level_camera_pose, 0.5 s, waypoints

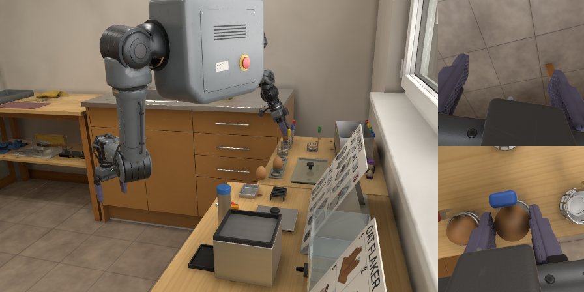R 315 529 1787, 40 91 -14, -33 0 -94, 41. L -442 626 1342, 0 100 0, 68 0 74, 94. Base. Camera 613, -1 31 95, 100 4 0
R579632697540591486467500406041 L390656586500600500568500574094 B500500500

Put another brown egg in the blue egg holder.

R579640697540591486467500406037
